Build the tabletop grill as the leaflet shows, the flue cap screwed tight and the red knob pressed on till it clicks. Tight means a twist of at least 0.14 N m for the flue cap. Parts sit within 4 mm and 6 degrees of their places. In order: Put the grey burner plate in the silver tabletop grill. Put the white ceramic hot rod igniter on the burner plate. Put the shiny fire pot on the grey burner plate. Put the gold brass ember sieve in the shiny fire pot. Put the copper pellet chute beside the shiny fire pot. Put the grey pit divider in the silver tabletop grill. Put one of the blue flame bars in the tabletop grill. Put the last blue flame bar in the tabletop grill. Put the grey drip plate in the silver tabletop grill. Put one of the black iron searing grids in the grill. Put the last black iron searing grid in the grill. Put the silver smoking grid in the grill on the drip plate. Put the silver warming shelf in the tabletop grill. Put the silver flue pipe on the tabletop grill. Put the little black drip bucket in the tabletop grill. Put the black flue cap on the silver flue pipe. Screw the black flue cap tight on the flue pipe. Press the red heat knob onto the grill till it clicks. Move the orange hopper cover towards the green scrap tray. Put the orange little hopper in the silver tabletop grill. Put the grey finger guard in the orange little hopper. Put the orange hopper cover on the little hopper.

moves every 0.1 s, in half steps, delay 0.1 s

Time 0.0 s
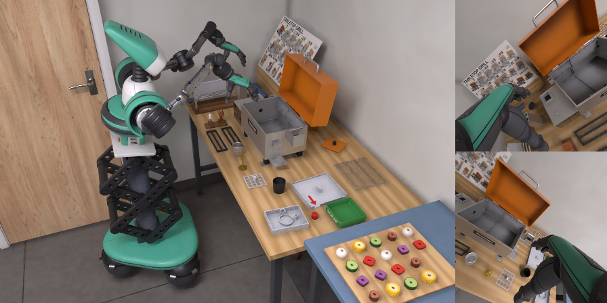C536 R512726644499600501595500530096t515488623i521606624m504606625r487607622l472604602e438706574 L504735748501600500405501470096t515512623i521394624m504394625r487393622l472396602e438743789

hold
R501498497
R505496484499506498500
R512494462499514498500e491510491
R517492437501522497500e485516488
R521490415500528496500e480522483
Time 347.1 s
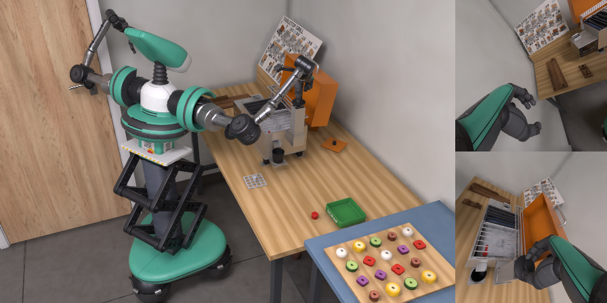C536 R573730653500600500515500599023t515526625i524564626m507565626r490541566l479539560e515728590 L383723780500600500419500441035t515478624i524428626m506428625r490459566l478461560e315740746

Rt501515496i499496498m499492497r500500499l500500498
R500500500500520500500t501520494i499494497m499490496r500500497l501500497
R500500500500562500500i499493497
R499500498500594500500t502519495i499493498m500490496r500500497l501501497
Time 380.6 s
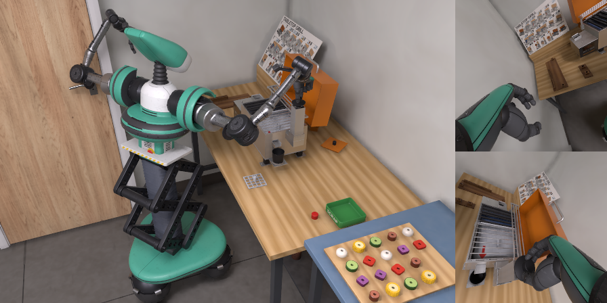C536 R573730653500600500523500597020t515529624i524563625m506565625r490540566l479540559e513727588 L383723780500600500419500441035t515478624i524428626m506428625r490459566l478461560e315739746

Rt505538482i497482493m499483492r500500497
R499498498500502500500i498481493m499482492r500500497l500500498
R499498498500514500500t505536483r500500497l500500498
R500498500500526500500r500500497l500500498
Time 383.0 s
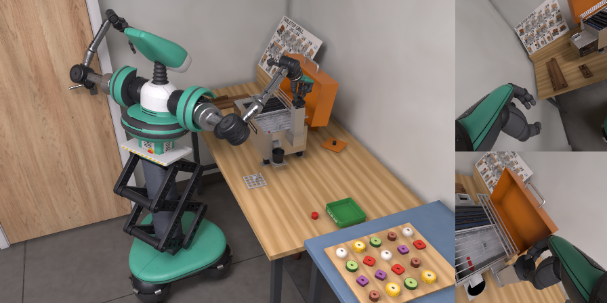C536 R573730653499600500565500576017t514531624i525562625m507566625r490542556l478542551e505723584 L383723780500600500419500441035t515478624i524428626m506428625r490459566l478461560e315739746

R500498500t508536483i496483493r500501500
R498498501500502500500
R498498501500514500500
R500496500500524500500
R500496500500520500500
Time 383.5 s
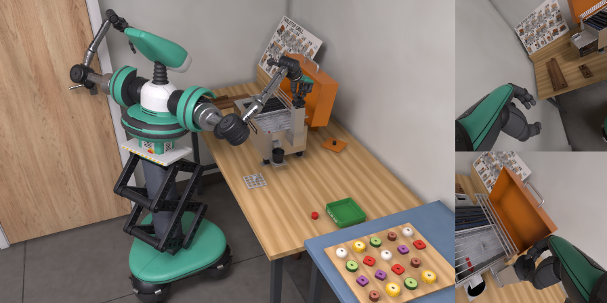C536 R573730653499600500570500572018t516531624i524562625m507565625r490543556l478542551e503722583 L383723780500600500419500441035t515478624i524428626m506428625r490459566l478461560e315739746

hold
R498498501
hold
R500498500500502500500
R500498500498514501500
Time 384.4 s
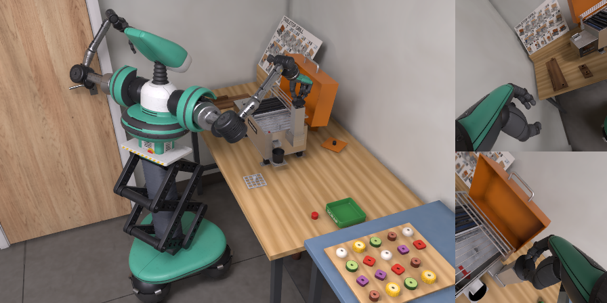C536 R573730653499600500581501558018t516531624i524562625m507565625r490543556l478542551e502720583 L383723780500600500419500441035t515478624i524428626m506428625r490459566l478461560e315739746

hold
hold
R500498500500514500500
R500498500500524500500
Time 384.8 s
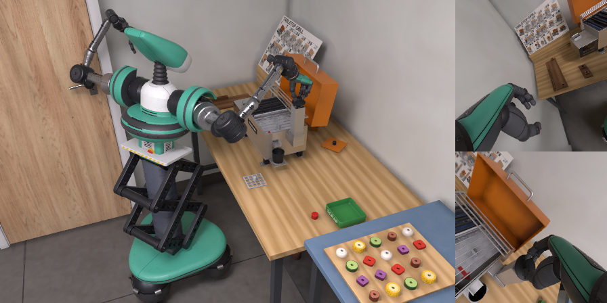C536 R573730653499600500582501557018t516531624i524562625m507565625r490543556l478542551e502720583 L383723780500600500419500441035t515478624i524428626m506428625r490459566l478461560e315739746

R498498501500520500500
hold
hold
hold
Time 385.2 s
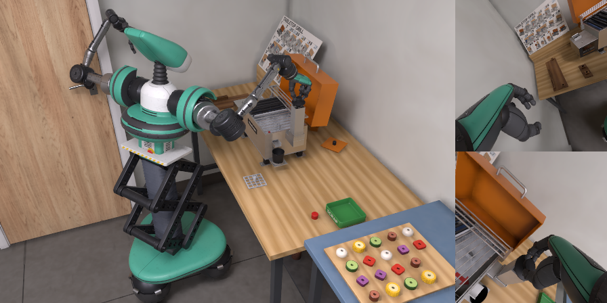C536 R573730653499600500588501547018t516531624i524562625m507565625r490543556l478542551e501718583 L383723780500600500419500441035t515478624i524428626m506428625r490459566l478461560e315739746

R499496498500514500500
R499496498500526500500
R500496500500520500500
hold
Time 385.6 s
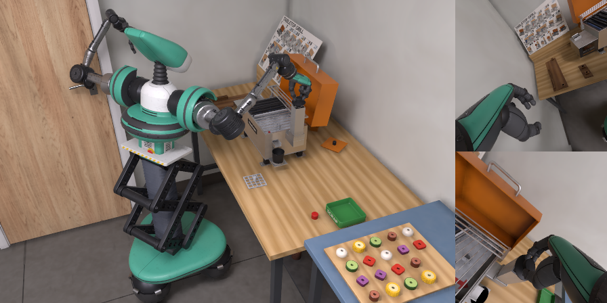C536 R573730653499600500593501537018t516531624i524562625m507565625r490543556l478542551e500716583 L383723780500600500419500441035t515478624i524428626m506428625r490459566l478461560e315739746

hold
hold
R498498501500514500500
R498498501500526500500
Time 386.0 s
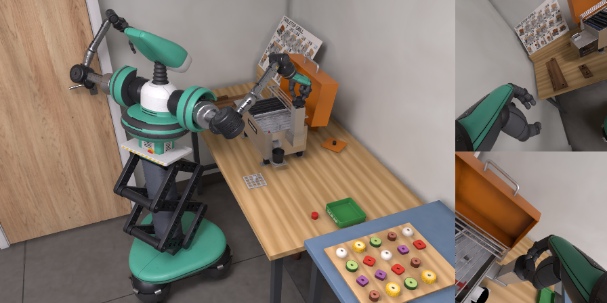C536 R573730653499600500593501536018t516531624i524562625m507565625r490543556l478542551e500716584 L383723780500600500419500441035t515478624i524428626m506428625r490459566l478461560e315739746

R498498501500520500500
hold
hold
hold
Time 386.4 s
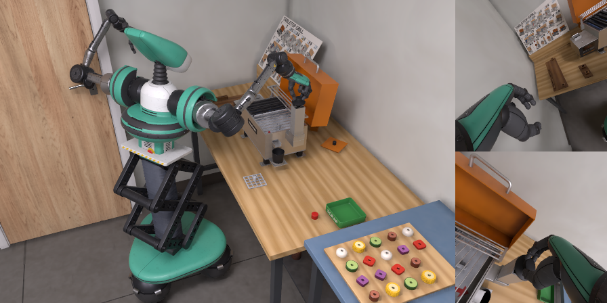C536 R573730653499600500597500525018t516531624i524562625m507565625r490543556l478542551e499713584 L383723780500600500419500441035t515478624i524428626m506428625r490459566l478461560e315739746

R499498498498514501500
R498498501498526501500
R498498501500520500500
hold
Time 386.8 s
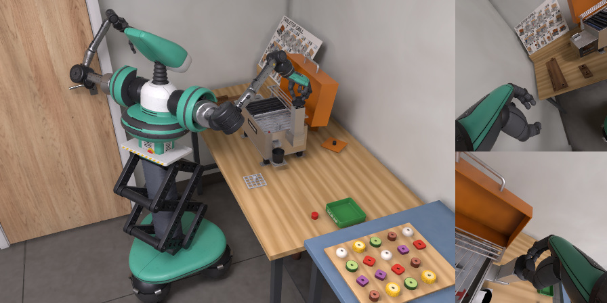C536 R573730653499600500599501513018t516531624i524562625m507565625r490543556l478542551e499711585 L383723780500600500419500441035t515478624i524428626m506428625r490459566l478461560e315739746

hold
hold
R500496500500514500500
R498496501500526500500
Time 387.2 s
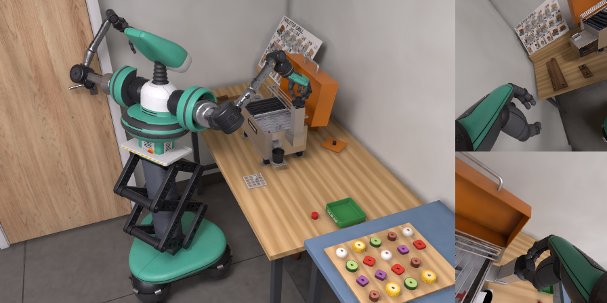C536 R573730653499600500600501510018t516531624i524562625m507565625r490543556l478542551e499710586 L383722780500600500419500441035t515478624i524428626m506428625r490459566l478461560e315739746

R498498501500520500500
R498498501500508500500
hold
hold
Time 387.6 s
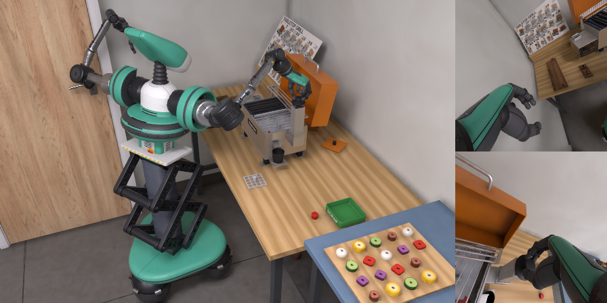C536 R573730653499600500600501500018t516531624i524562625m507565625r490543556l478542551e500709587 L383723780500600500419500441035t515478624i524428626m506428625r490459566l478461560e315739746

R500498500500514500500
R500498500500524500500
R498498501500520500500
hold
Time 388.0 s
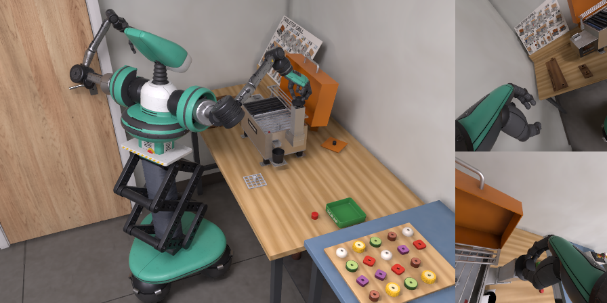C536 R573730653500600500599500490018t516531624i524562625m507565625r490543556l478542551e500707588 L383723780500600500419500441035t515478624i524428626m506428625r490459566l478461560e315739746

hold
hold
R500496500500514500500
R500496500500524500500
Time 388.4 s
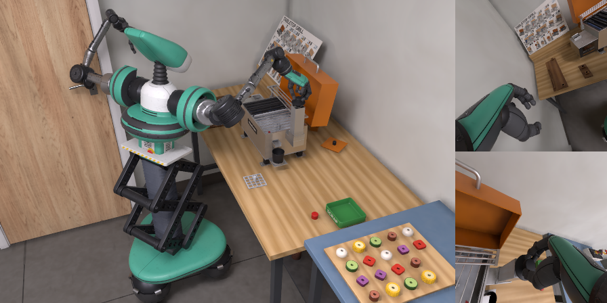C536 R573730653500600500599500487018t516531624i524562625m507565625r490543556l478542551e500706588 L383722780500600500419500441035t515478624i524428626m506428625r490459566l478461560e315739746

R499498503498520501500
R498498501
hold
hold
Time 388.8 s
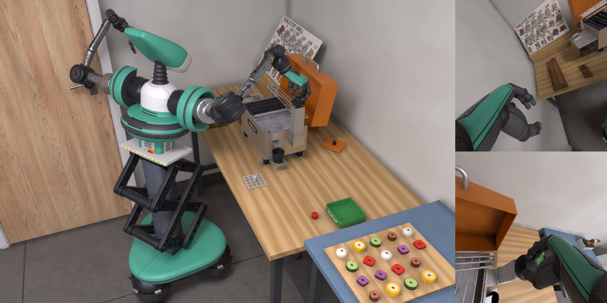C536 R573730653499600500597501476018t516531624i524562625m507565625r490543556l478542551e501703590 L383723780500600500419500441035t515478624i524428626m506428625r490459566l478461560e315739746

Rt505536483
R500498500500502500500
R500498500500514500500
R500498500500524500500
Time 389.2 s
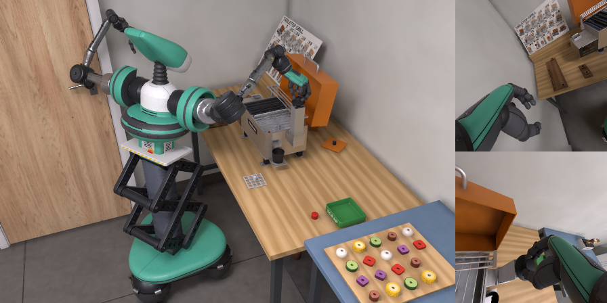C536 R573730653499600500597501475018t516531624i524562625m507565625r490543556l478542551e501703590 L383723780500600500419500441035t515478624i524428626m506428625r490459566l478461560e315739746

R498496501500518500500
R498496501500508500500
hold
hold
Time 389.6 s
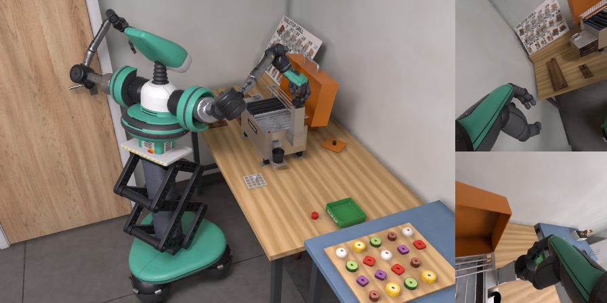C536 R573730653499600500593500465018t515531624i524562625m507565625r490543556l478542551e502701592 L383723780500600500419500441035t515478624i524428626m506428625r490459566l478461560e315739746

R500498500500514500500
R500498500500524500500
R498498501500520500500
Rm498480490
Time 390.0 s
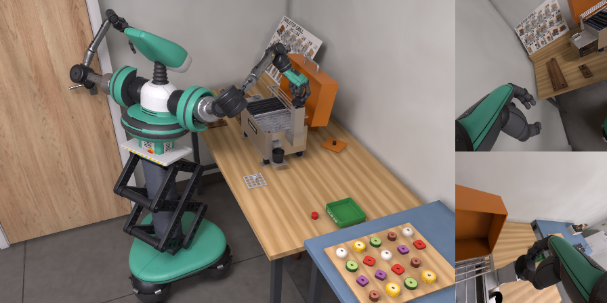C536 R573730653500600500589500454017t514531624i524562625m507566625r490543556l478542551e503699594 L383723780500600500419500441035t515478624i524428626m506428625r490459566l478461560e315739746

hold
hold
R500496500500514500500
R498496501500526500500
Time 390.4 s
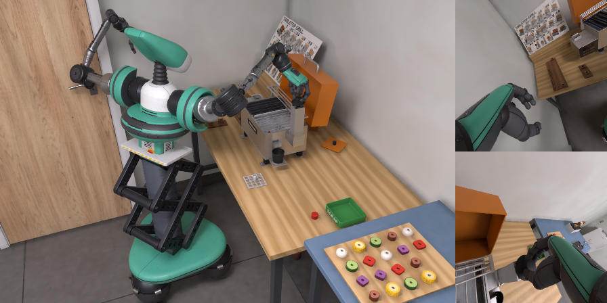C536 R573730653500600500587500451017t514531624i524562625m505565625r490543556l478542551e503698595 L383722780500600500419500441035t515478624i524428626m506428625r490459566l478461560e315739746

R498498501500520500500
hold
hold
Rt510536483
R500498500501504502500
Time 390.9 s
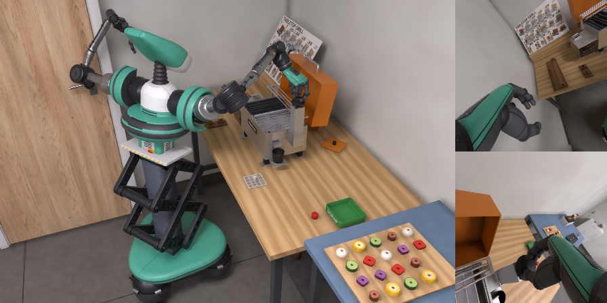C536 R573730653500600500583500444017t513531624i524562625m505566625r490543556l478542551e504697597 L383723780500600500419500441035t515478624i524428626m506428625r490459566l478461560e315739746

R500498500501516502500
R498498501500524500500
R498496501500520500500
Re498488510
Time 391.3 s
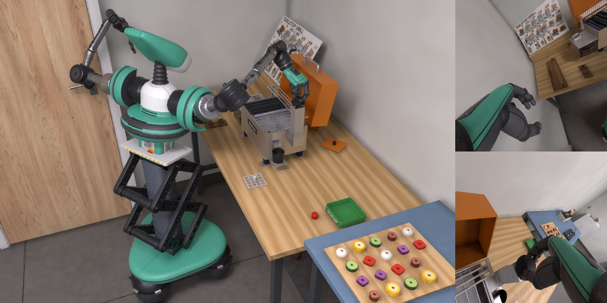C536 R573730653499600500577501437017t514531624i524562625m505566625r490543556l478542551e505695599 L383723780500600500419500441035t515478624i524428626m506428625r490459566l478461560e315739746

hold
hold
R497498499500514500500
R498498501500526500500
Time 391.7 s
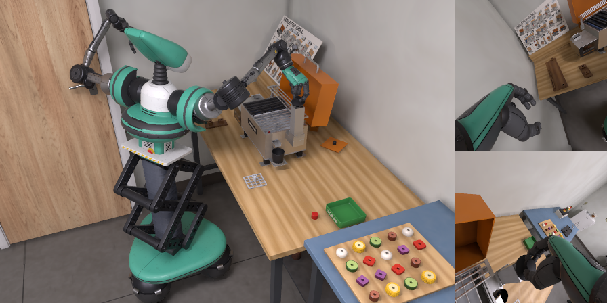C536 R573730653499600500575501434017t513531624i524561625m505566625r490543556l478542551e505694600 L383723780500600500419500441035t515478624i524428626m506428625r490459566l478461560e315739746

R498496501500522500500
hold
hold
hold
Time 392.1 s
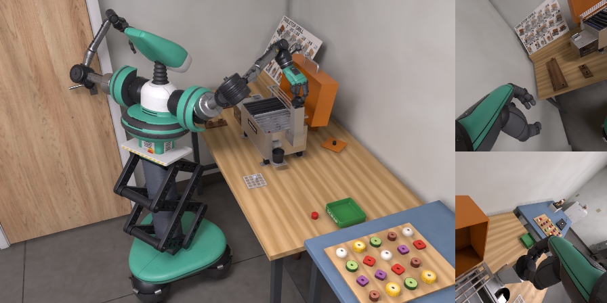C536 R573730653499600500567500425017t512531624i524561625m505566625r490543556l478542551e506692603 L383723780500600500419500441035t515478624i524428626m506428625r490459566l478461560e315739746

Rt507519494i498492497m500489496
Rt499500500i500499500m500499500
Rt500499500i500501500m500501500
Rt500499500i500502500m500502500
Rt501499500i500503500m500502500
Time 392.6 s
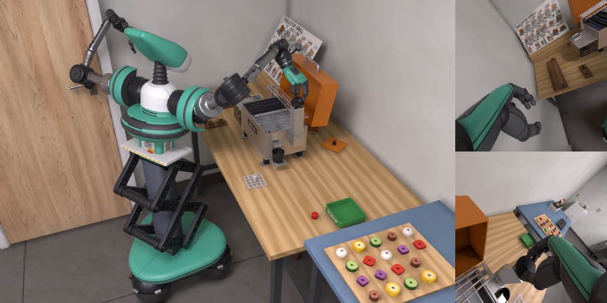C536 R573730653499600500566500425021t511529624i524562625m505568625r490543556l478542551e506692603 L383723780500600500419500441035t515478624i524428626m506428625r490459566l478461560e315739746

R500500500t501498500i500503500m500502500
Rt502492500i500508501m500507500r500499502l501498502
Rt502494500i500507500m501506500r500498506l501498503
Ri500505500m501503500r500499505l501498505
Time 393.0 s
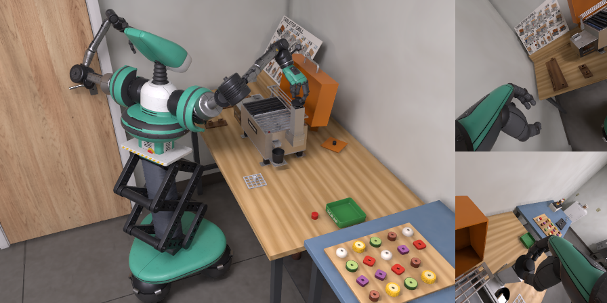C536 R573730653499600500566501425034t513523624i524570625m506574625r490541558l479540553e506692603 L383723780500600500419500441035t515478624i524428626m506428625r490459566l478461560e315739746

Rt501499500m501498500r500499503l500499504
Rt501500500m500497500r500500502
Rr500500502l500500502
R500500500500478500500r500500502
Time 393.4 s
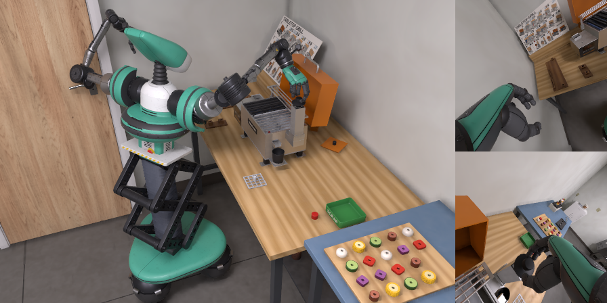C536 R573730653499600500566501425035t514522624i524571625m506572625r490541562l478539557e506692603 L383723780500600500419500441035t515478624i524428626m506428625r490459566l478461560e315739746

R501500497500440500500r500500502l501500502
R500500496500412500500r500500502e472556433
R499500494500402500500l500500502
R498500496500400500500l500500501
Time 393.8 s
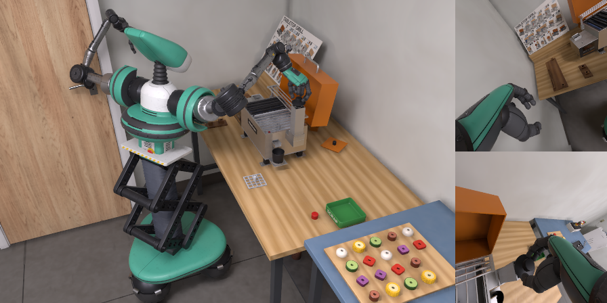C536 R573730653499600500595501470034t515522624i524571625m506572625r490541565l479539559e502702591 L383723780500600500419500441035t515478624i524428626m506428625r490459566l478461560e315739746

R500500500500400500500r500499501
R502500499500400500500
R501500497500398500500
R501500497499398498500
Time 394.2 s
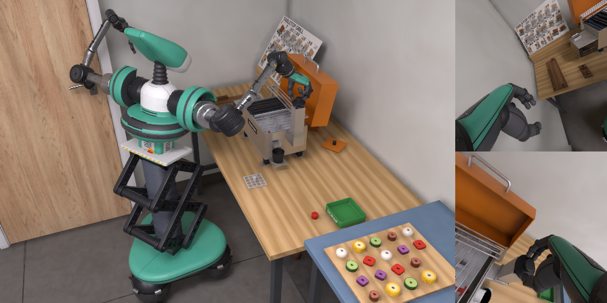C536 R573730653499600500595501532034t515522624i524571625m506572625r490540566l478539560e500714585 L383723780500600500419500441035t515478624i524428626m506428625r490459566l478461560e315739746

R499500498499400498500
R500500500500400500500
R500500500500398500500
R502502499502420499500
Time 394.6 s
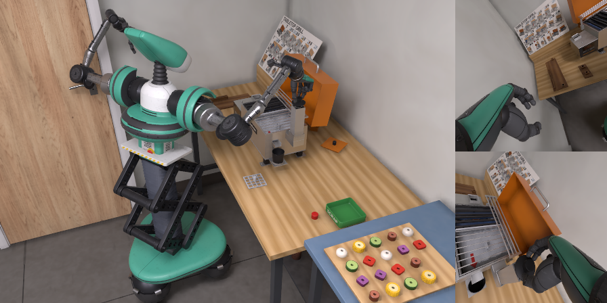C536 R573730653499600500549501587034t515522624i524571625m506572625r490540566l478539560e507725585 L383723780500600500419500441035t515478624i524428626m506428625r490459566l478461560e315739746

R502502499500458500500
R499500498
hold
hold
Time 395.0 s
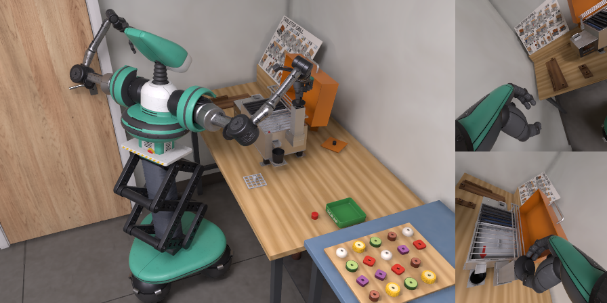C536 R573730653500600500523500597034t515522624i524571625m506572625r490540566l478539560e513727589 L383723780500600500419500441035t515478624i524428626m506428625r490459566l478461560e315739746

hold
hold
R502502499
hold
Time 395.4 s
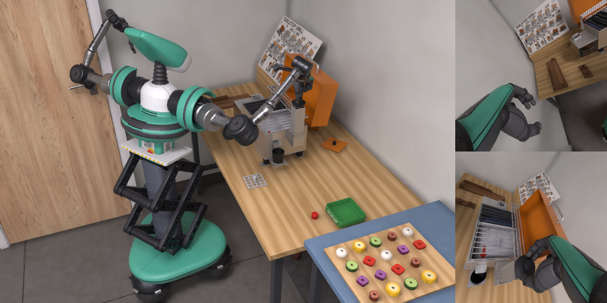C536 R573730653499600499524501597034t515522624i524571625m506572625r490540566l478539560e513727589 L383723780500600500419500441035t515478624i524428626m506428625r490459566l478461560e315739746

hold
hold
Rt500504500i500496500m500495500
R501498502
Rt500504500i500496500m500495500
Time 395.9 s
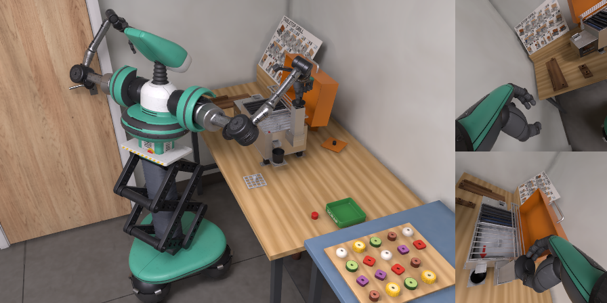C536 R573730653499600499524501597030t515524624i524569625m506569625r490540566l478539560e513727588 L383723780500600500419500441035t515478624i524428626m506428625r490459566l478461560e315739746

R501500502500502500500t500504500i500496500m500495500
R500500500500514500500i500496500m500495500
R500500500500526500500t500499500i500496500m500495500
R500500500500530500500i500496500m500500499
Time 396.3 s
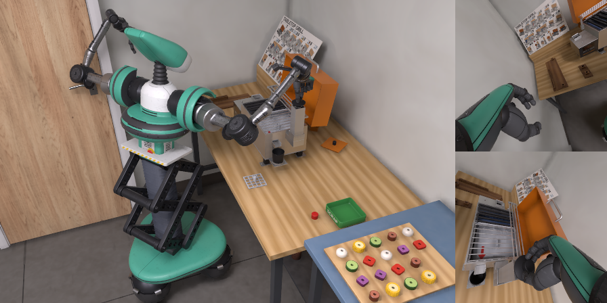C536 R573730653499600499530501595023t515527624i524565625m506565626r490540566l478539560e513727588 L383723780500600500419500441035t515478624i524428626m506428625r490459566l478461560e315739746

R500500500500532500500i500496500
R500500500500532500500i499496500
R500498500500530500500t502514497i499495499m500492498r500500499l500500499
R500498500502518499500t503526492i498490496m500486495r500500497l501500497
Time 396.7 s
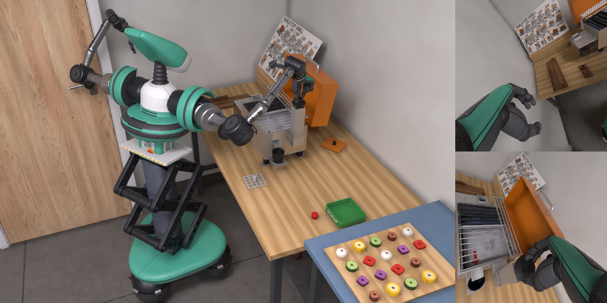C536 R573730653499600499553501585021t515526624i524561625m506564625r490540566l478539559e508725585 L383723780500600500419500441035t515478624i524428626m506428625r490459566l478461560e315739746

hold
R500500500500502500500t503527490i498489495m499486494r500500497l501501497
Rt503526491r500500497l501501497
hold
